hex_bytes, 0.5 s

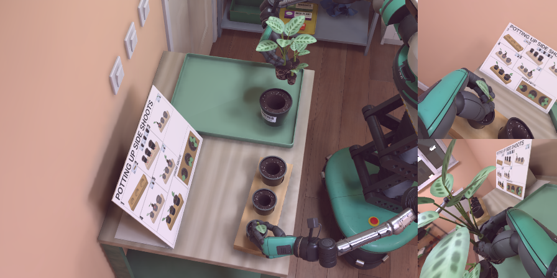R 210 1375 1281, 58 37 -72, -78 1 -63, 8, tips 15 35 125, 24 57 125, 6 58 125, -10 43 55, -22 42 51. L 99 1451 696, -42 41 81, 89 3 45, 3, tips 14 -37 124, 24 -55 125, 6 -55 126, -10 -43 56, -22 -42 51. Base. Camera 1561, -3 82 57, 100 3 0

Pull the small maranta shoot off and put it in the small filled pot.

800800800800800800FFF80080080080080080080080080080080080080080080074B809860800800800FFF800800800800800800800800800800800800800800800800800800
